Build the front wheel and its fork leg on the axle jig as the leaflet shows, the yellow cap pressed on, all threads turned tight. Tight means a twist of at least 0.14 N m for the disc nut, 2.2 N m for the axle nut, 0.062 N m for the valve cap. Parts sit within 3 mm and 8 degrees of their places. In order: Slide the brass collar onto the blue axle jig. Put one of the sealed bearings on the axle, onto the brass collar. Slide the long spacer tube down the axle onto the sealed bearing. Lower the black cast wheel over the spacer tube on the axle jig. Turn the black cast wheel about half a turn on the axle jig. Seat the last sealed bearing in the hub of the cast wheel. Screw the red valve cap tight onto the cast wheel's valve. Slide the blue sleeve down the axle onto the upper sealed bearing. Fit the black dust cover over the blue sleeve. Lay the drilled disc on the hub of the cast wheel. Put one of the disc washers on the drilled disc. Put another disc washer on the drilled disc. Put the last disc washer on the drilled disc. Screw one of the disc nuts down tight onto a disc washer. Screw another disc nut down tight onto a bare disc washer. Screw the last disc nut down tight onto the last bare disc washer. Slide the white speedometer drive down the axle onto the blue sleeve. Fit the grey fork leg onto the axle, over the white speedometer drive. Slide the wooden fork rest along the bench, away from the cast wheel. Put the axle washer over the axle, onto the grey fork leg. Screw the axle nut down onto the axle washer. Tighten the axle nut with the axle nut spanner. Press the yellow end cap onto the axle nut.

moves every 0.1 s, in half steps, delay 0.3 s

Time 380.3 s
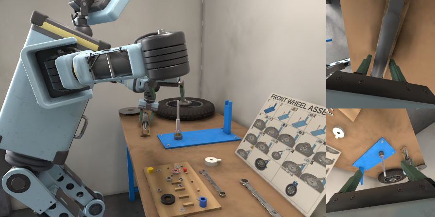C514 R504550487514586549404500528110e501504383 L472605581480598499598520506050e417538622

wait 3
L500494500
L500486500
L496472502502500499500
L490460503501500497500
L472460506501500493500
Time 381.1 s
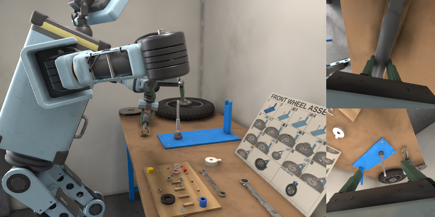C514 R504550487514586549404500528110e501504383 L472605581480598498598520506033e417538622

L450476513500500487500
L432502518500500484500
L426522519500500484500
L436532516500500484500
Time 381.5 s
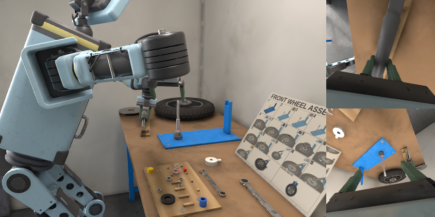C514 R504550487514586549404500528110e501504383 L469600582483599499598517506033e413535624

L450534513501500488500
L470528507499500494500
L488518502
L496510500
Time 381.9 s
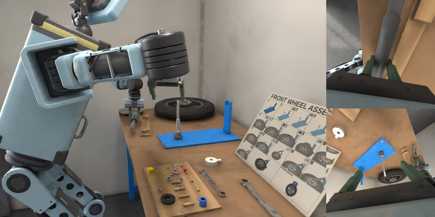C514 R504550487514586549404500528110e501504383 L454604586496600499600504506033e393530627

L500502500
L500498500
hold
L499494498502498499500
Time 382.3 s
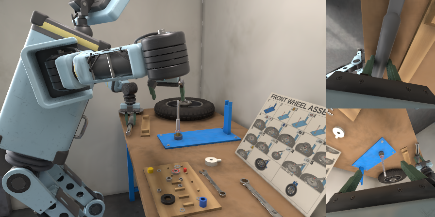C514 R504550487514586549404500528110e501504383 L450611587499600499600501506033e389529627

hold
hold
L500502500500502500519
hold
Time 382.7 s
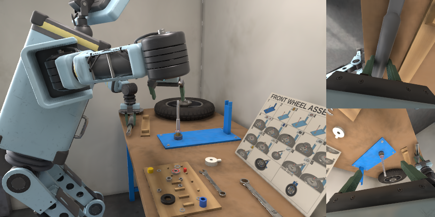C514 R504550487514586549404500528110e501504383 L450611587499600499600501507033e389529627

hold
hold
hold
hold
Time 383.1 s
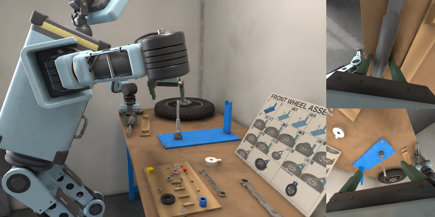C514 R504550487514586549404500528110e501504383 L450611587500600499600500506052e389529627

L500500500500498500500
L506500503501496502500
L516500509501494502500
L526500515503488501500
L535500520504482500500e527504499
L551498527504478500500e536504499
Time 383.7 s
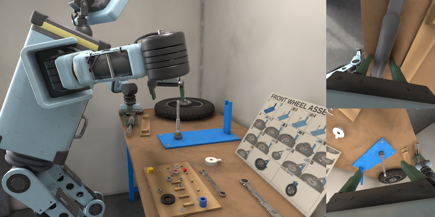C514 R504550487514586549404500528110e501504383 L450611587499600499600501508052e389530627

L561496533504474500500e542506498
L571492535506470499500e547510495
L578486536506466499500e555506493
L585478536506462499500e562500492
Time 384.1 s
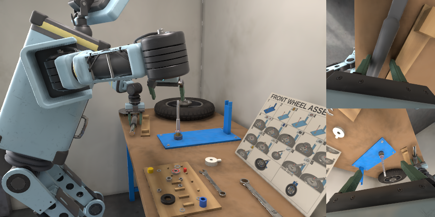C514 R503550487514586549404500528110e501504383 L458611591498600502598502520052e395531627

L589474534505460497500e564498488
L592464532505458497500e569492486
L596456531505456497500e572488482
L596448526505456497500e573484479
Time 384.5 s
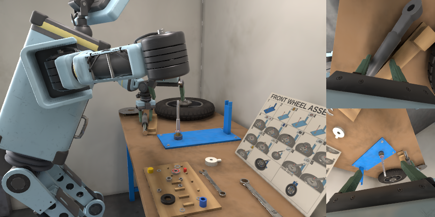C514 R503550487514586549404500528110e501505383 L474607599496600505590501544052e407532626

L590436520504456495500e574476477
L584428514503456496500e570470474
L580422510501456497500e564464471
L575418505500458496500e563460469
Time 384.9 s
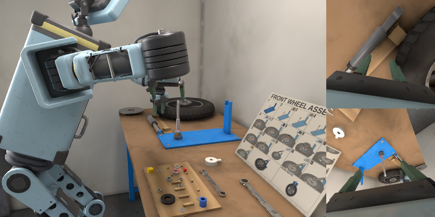C514 R504550487514586549404500528110e501504383 L495597606496600506571499571052e423529622

L569416502500460496500e557458467
L559418496498464496500e550458466
L553418492497466495500e544458468
L545422492498468496500e535460468
